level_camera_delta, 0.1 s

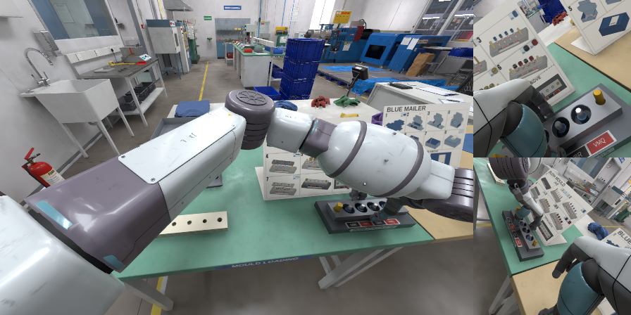R 752 343 226, -1 100 0, -70 -1 72, 40, tips 21 16 153, 21 100 155, 9 54 93. L 444 473 307, 1 100 0, 6 -1 -100, 49, tips 22 -23 153, 30 -92 154, 6 -92 155. Base. Head 26 39. Camera 1374, 0 64 77, 100 0 0

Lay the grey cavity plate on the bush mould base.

R499499499500500500501t500500500i500500500m500500500 L500500499500500500485t501468492i500521495m500512497 B500500500
